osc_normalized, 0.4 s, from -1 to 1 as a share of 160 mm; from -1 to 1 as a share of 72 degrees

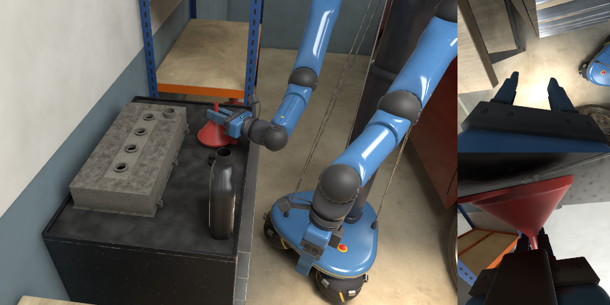R 628 -162 99, 27 -96 -1, 96 27 4, 18. L 738 346 7, 12 -3 -99, -92 -39 -10, 58. Camera 1194 599 675, -51 -61 -61, -78 62 3

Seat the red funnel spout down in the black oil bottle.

[0.197, 0.231, 0.277, 0.151, -0.319, 0.106, 0.97, 0.000, 0.001, 0.000, 0.000, 0.000, 0.000, -0.24]
